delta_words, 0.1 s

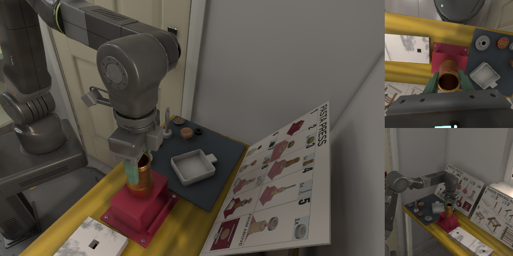R -73 357 294, 0 100 0, 25 0 97, 47. Base. Camera 515, 7 63 77, 99 -11 0

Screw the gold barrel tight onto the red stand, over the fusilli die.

R down 1 away 1 tipaway 1 open 15 B500500500
